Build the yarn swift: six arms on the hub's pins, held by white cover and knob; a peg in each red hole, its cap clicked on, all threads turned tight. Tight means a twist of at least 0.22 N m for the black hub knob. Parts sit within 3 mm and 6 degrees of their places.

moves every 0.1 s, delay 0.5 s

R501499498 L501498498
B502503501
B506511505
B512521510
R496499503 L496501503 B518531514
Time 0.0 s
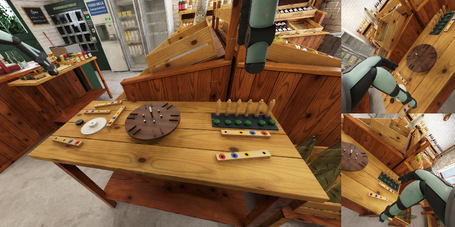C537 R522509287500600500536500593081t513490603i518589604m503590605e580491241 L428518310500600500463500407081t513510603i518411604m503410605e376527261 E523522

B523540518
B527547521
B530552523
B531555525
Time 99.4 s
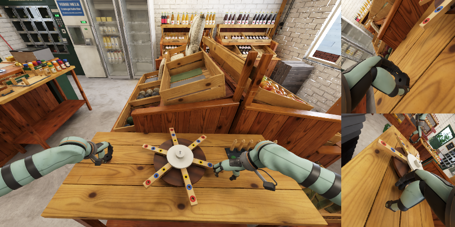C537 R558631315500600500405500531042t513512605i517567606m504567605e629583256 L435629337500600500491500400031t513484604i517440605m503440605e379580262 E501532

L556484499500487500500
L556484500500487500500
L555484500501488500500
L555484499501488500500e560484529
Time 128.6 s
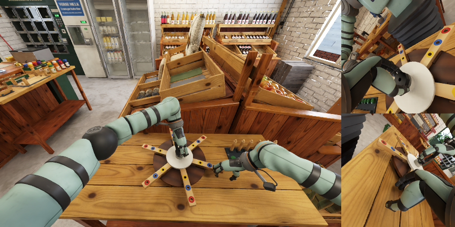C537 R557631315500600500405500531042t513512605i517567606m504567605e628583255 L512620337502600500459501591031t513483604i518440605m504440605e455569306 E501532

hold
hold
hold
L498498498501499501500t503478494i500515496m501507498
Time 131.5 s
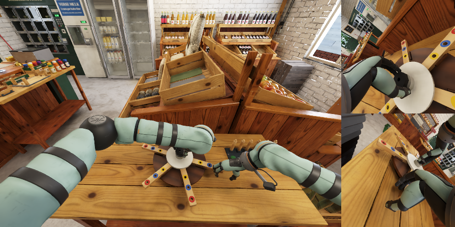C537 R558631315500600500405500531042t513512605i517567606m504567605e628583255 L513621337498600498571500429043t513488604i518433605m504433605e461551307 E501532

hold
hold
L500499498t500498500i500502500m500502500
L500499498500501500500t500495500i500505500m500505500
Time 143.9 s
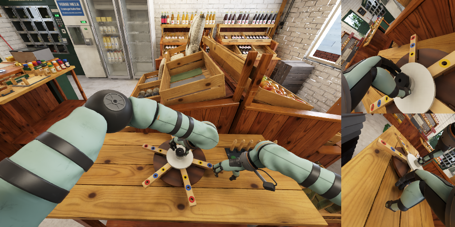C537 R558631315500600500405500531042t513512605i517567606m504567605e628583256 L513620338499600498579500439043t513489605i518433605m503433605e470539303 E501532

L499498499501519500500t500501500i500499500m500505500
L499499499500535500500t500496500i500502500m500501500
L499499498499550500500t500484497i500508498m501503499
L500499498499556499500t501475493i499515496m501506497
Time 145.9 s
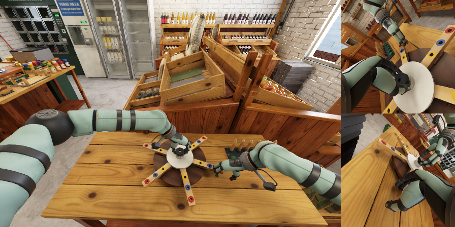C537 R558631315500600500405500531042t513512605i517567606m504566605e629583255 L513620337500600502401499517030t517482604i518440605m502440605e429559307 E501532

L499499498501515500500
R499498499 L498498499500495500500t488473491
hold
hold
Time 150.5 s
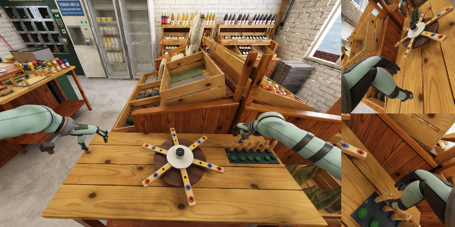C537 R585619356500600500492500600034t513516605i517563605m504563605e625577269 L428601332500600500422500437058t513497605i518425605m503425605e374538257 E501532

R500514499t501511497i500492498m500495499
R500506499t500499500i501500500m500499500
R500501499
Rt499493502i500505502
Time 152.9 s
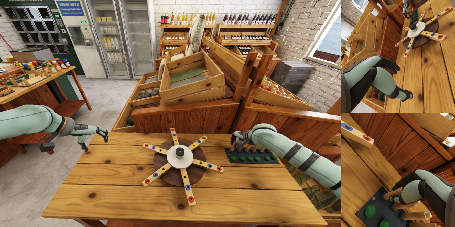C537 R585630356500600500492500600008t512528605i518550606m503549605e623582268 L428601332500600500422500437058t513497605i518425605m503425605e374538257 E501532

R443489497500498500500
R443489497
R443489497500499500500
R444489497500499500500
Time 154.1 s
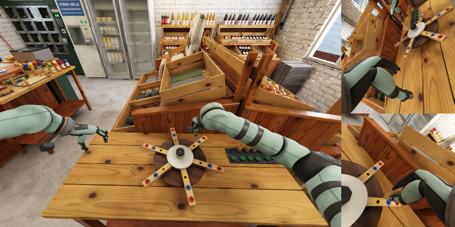C537 R525608354500600500487500599008t512528605i518550606m503549605e590579298 L428601331500600500422500437058t513497605i518425605m503425605e374538257 E501532

R445505497500499501500
R451508497
R459510498501499501500
R475512498
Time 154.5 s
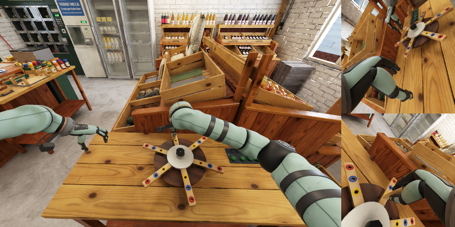C537 R500607353500600500485500599008t512528605i518550606m503549605e569578304 L428601331500600500422500437058t513497605i518425605m503425605e374538256 E501532

R491512499501499500500
R500507500
hold
R501499499500500501500
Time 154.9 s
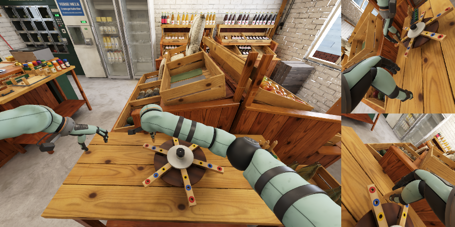C537 R476611352501600499484501599008t512528605i518550606m503549605e548576303 L428601331500600500422500437058t513497605i518425605m503425605e375538256 E501532

hold
hold
R501499500499500500500
R502499501497500499500
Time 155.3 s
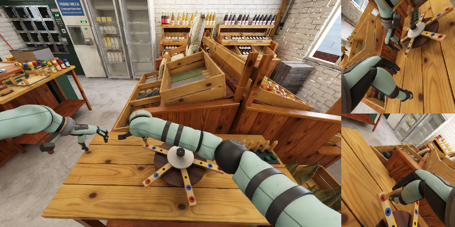C537 R472615352501600500483500599008t512528605i518550606m503549605e546577302 L428601331500600500422500437058t513497605i518425605m503425605e375538257 E501532

R502499501
R501500500
R501500499
R501501498
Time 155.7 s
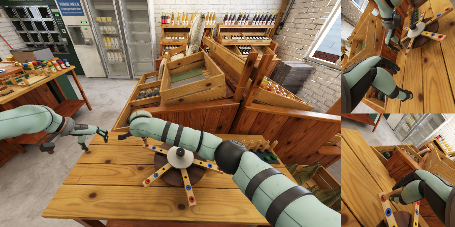C537 R471615352500600499483501599008t512528605i518550606m503549605e545577302 L428601331500600500422500437058t513497605i518425605m503425605e375538257 E501532

R501502499
R501503499
R501502499
R501502499
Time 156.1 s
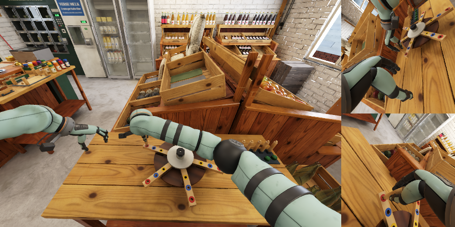C537 R471616353501600497483503599008t512528605i518550606m503549605e544577302 L428601331500600500422500437058t513497605i518425605m503425605e375538257 E501532

hold
hold
hold
R500503499
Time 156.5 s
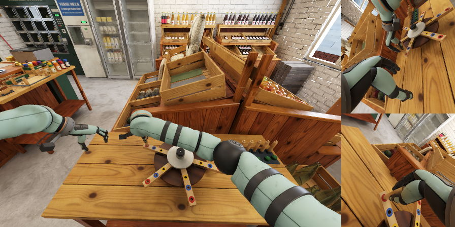C537 R471618353501600497483503599008t512528605i518550606m503549605e544578302 L428601331500600500422500437058t513497605i518425605m503425605e375538257 E501532

R499506499
R500507499
R501508499
R501507499
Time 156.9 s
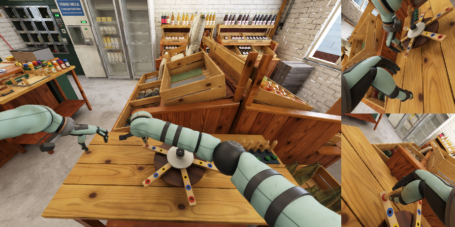C537 R471618353501600497483503599008t512528605i518550606m503549605e544578302 L428601331500600500422500437058t513497605i518425605m503425605e375538257 E501532

R501505499
hold
hold
R502499499t499503499i500495498m501500500
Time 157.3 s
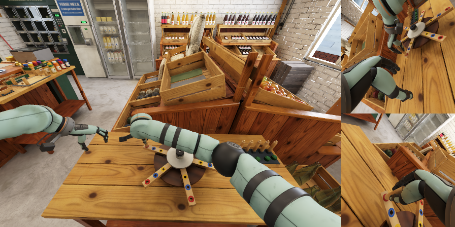C537 R471622353501600497483503599008t512528605i518550606m502549605e543579301 L428601332500600500422500437058t513497605i518425605m503425605e375538257 E501532

R502497499t500501500i500498500
R502496499t500499500i500501500m500501500
R502496498i500502500
R502496498t500499500i500502500m499502500
R502496498t500498500i500503500m500503500
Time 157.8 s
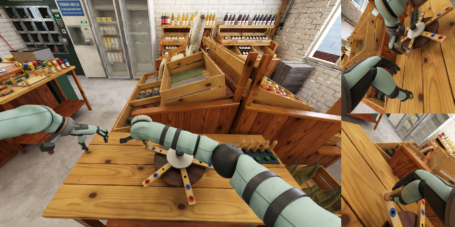C537 R471622353501600497483503599008t512528605i518550606m503549605e543580301 L428601332500600500422500437058t513497605i518425605m503425605e375538257 E501532

R502496499t500494499i500505500m500506500
R501495499t501490499i500510500m500511500
R501486499t501490499i500510500m501511500
R502475498
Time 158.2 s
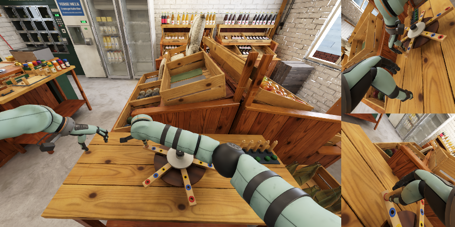C537 R471621353501600497483503599012t512526606i518551606m502550605e544579301 L428601331500600500422500437058t513497605i518425605m503425605e375538257 E501532

R508462498t500497500m501503500
R518456499
R536471500500501500500e532492508
R554491500500502500500
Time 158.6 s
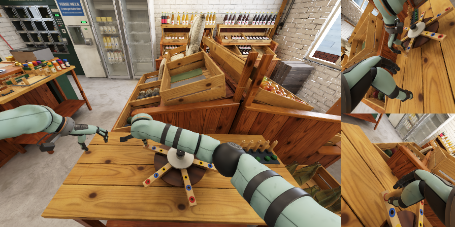C537 R471617353501600497483503599032t513517605i518561606m503562605e544578301 L428601331500600500422500437058t513497605i518425605m503425605e375538256 E501532

R563502500
R564505500500501500500
R563505500500501500500
R562505500
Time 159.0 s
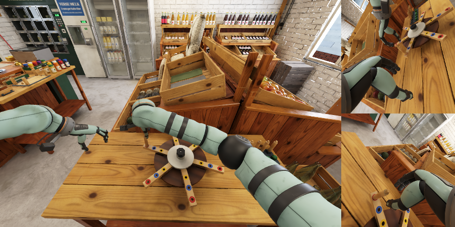C537 R480604353501600498484502599036t513515605i518563606m503563605e553574305 L428601331500600500422501437058t513497605i518425605m503425605e375538257 E501532

R562505500500502499500
R563506500
R563506500500501500500
R563505500500501500500
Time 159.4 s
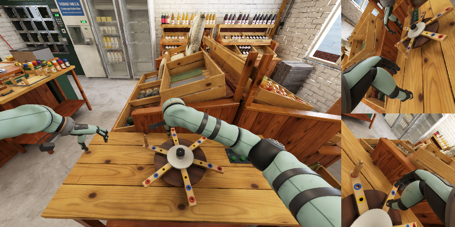C537 R506605353500600499486501599036t513515605i518563606m503563605e577578302 L428601331500600500422500437058t513497605i518425605m503425605e374538256 E501532

R563504500500502500500
R562504500
R561505500500501500500
R561505500
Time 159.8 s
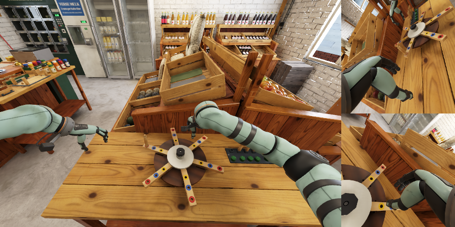C537 R537608354500600499488501599036t513515605i518563606m504563605e599581293 L428601331500600500422501437058t513497605i518425605m503425605e374538256 E501532

R562504500500502500500
R561504500
R556507500501501499500
R548510500501501499500
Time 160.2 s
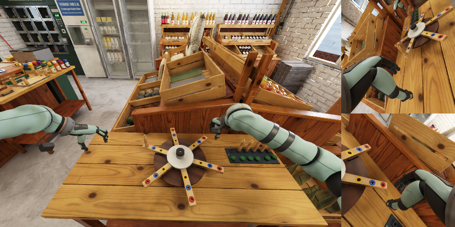C537 R563611355500600499489501599036t513515605i518563606m504563605e615579280 L428601331500600500422500437058t513497605i518425605m503425605e374538256 E501532

R530512500
R513513500500501500500
R503508499
R500501499
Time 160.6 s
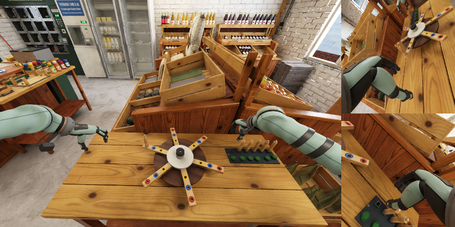C537 R586614356500600500491500600036t513515605i518563606m504563605e625576268 L428601331500600500422500437058t513497605i518425605m503425605e374538257 E501532

hold
hold
R500509499t500506500i500494500m500495500
R500520500t501508499i500495499m500498499
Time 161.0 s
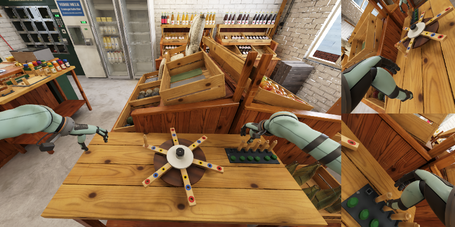C537 R595619356500600500492500600036t513515605i518563606m504563605e627577265 L428601331500600500422500437058t513497605i518425605m503425605e374538257 E501532

R500525500t500504500i500497500m500498500
R500525499t500504499i500497499m500499499
R499519499t501511497i499492498m500496499
R500512499t500501500i500499500m500499500
R500505499t500507498i500495499m500498500
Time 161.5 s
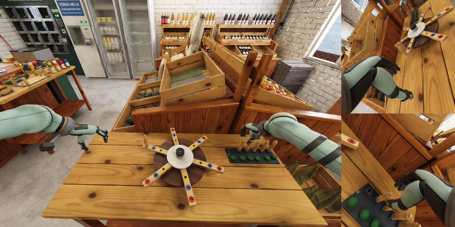C537 R595622356500600500492500600031t513517605i518561606m504561605e626579265 L428601332500600500422500437058t513497605i518425605m503425605e374538257 E501532

Rt499494501i500504501m500500501
hold
hold
Rt501507501i500494500m500494501
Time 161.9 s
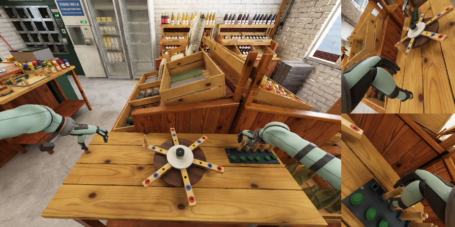C537 R595632356500600500492500600017t514527603i517554604m504558604e624584264 L428601331500600500422500437058t513497605i518425605m503425605e374538257 E501532

Rt501508501i500494500
Rt501509500m500493500
Ri500496500m500495499
Rt500508499i500494500
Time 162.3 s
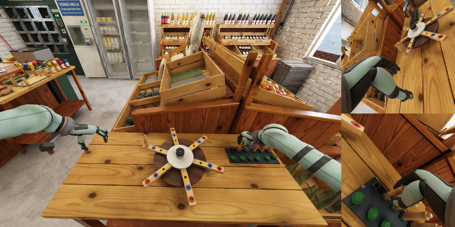C537 R595633356500600500492500600022t513522604i518557605m504558605e624584264 L428601331500600500422500437058t513497605i518425605m503425605e374538257 E501532

Rt500512498i501494500m500495499
Rt500514497i501494500m500494498
Rt501517495i500491498m500492497
Rt500516495m500490496
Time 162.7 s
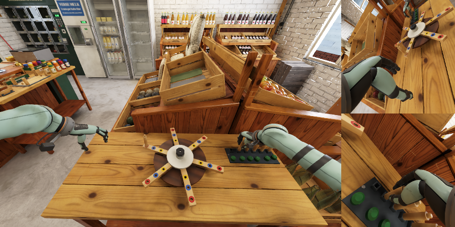C537 R595633356500600500492500600012t513528605i518553605m504552606e624584264 L428601331500600500422500437058t513497605i518425605m503425605e374538257 E501532

Rt499513495m501489495
hold
hold
R500487499
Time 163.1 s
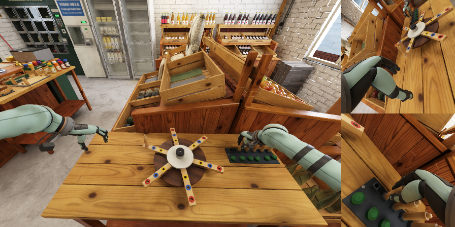C537 R595633356500600500492500600008t513531605i519552607m503551606e624584264 L428601332500600500422500437058t513497605i518425605m503425605e374538257 E501532

R499474498t497503498m500499499
R491462495500499500500t497505497m501498498
R481456491500497500500t498507496
R465466485500497500500t500511496m501496498
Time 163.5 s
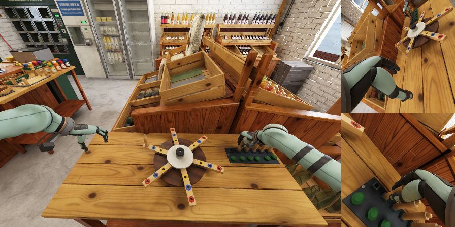C537 R595633356500600500492500600007t513530605i519550607m503550606e624584264 L428601332500600500422500437058t513497605i518425605m503425605e374538257 E501532

R451481479500497500500t503515496m500494498
R444488477500496500500t504515496m500492497
R443490476500496500500
R443490476499496501500
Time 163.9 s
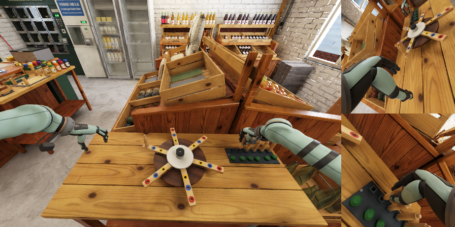C537 R592621355500600500491500600008t510528605i519548606m503551605e627577265 L428601331500600500422500437058t513497605i518425605m503425605e374538257 E501532

R443490476499496501500t501503500m500497499e480509524
R443490476500497500500t502505500m500495499
R443490476500497500500t503507499m500493498
R443491475500496501500t504511498m500492498
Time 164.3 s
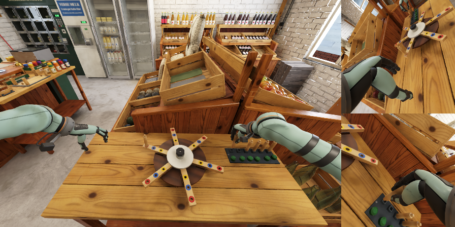C537 R568612345501600501485499599007t510530604i519548606m503551606e624577270 L428601332500600500422500437058t513497605i518425605m503425605e374538257 E501532

R443492475499496501500t505515496m501491497
R444495476499496500500t505517494
R444497476500496500500
R444499476500497501500e450505524
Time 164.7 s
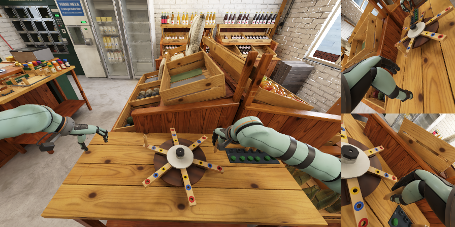C537 R546609336501600501481500598008t510528605i519547606m503550606e614580281 L428601331500600500422500437058t513497605i518425605m503425605e374538257 E501532

R444501476500497501500
R444503475500496500500
R445504476500496501500
R450507478500497501500
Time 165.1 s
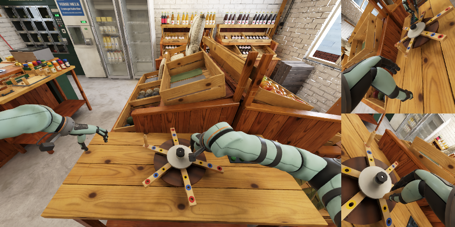C537 R518607324501600500474500597007t515530605i519550607m504549606e596580295 L428601331500600500422500437058t513497605i518425605m503425605e374538257 E501532

R458509481500497501500
R473512487
R489513493
R498507497
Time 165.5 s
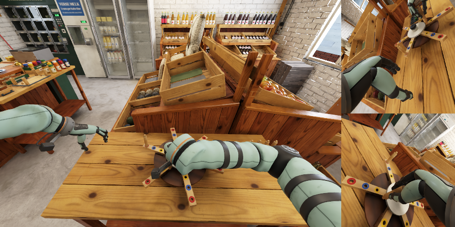C537 R493609314501600500469500595007t515530605i519550607m504549606e572581302 L428601331500600500422500437058t513497605i518425605m503425605e374538257 E501532

R501501499
R502499499500499500500
Re500504498
hold
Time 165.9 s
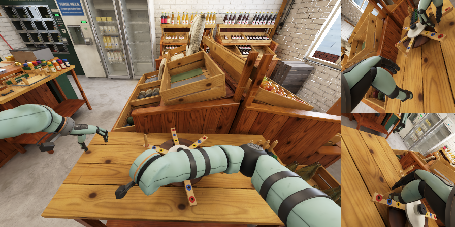C537 R480613308501600500467500594007t515530605i519550607m504549606e560584302 L428601331500600500422500437058t513497605i518425605m503425605e375538257 E501532

hold
hold
hold
hold
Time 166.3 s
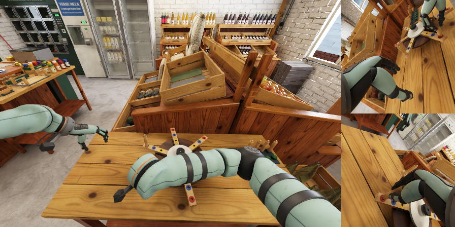C537 R480615308500600500466500594007t515530605i519550607m504549606e560585301 L428601331500600500422500437058t513497605i518425605m503425605e374538257 E501532

R502498499
hold
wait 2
R501499499502500500500
R501500499504500499500
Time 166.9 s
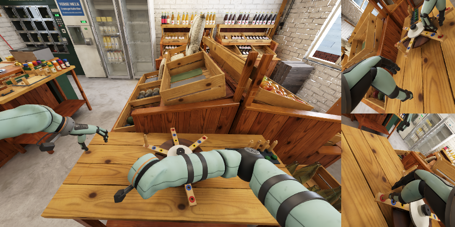C537 R480615308500600500466500594007t515530605i519550607m504549606e560585301 L428601331500600500422500437058t513497605i518425605m503425605e375538257 E501532

R501501498
R501502498
R501503499
R501504499
R501503499
